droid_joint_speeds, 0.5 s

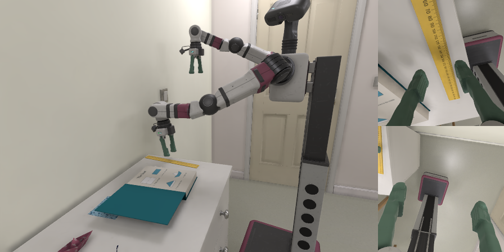R joints 114 6 6 -156 114 -159, 527 17 423, 0 0 -100, 0 -100 0, 100. L joints 48 34 36 -154 100 167, 507 356 57, -18 -1 -98, 3 -100 0, 43. Torso joints 841. Camera -23 1099 428, 47 -84 -26, -87 -48 -3

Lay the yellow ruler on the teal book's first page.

[-0.01, 0.00, 0.01, 0.00, 0.01, 0.00, 0.00, 0.03, -0.06, -0.30, -0.03, -0.28, -0.06, 0.57, 0.000]
